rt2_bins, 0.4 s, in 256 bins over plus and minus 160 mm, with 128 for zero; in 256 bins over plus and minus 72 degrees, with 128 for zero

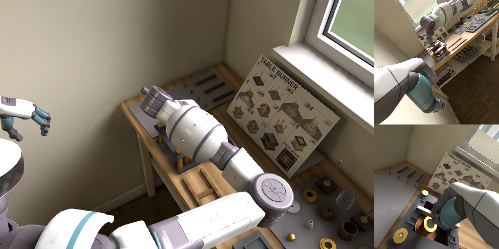R 713 -309 143, 9 1 -100, 62 -79 5, 4, tips 21 45 153, 33 68 155, 8 69 154. L 501 178 255, 1 0 -100, -50 86 -1, 58, tips 21 -19 153, 30 -97 154, 6 -97 155. Base. Camera -123 -447 1100, 66 10 -75, 15 -99 0

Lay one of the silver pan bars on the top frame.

0 130 130 126 128 128 128 255 128 128 128 128 128 128 128 128 128 128 128 128 128 128 128 131 128 128 128 128 128 128 128 128 128 128 128 128
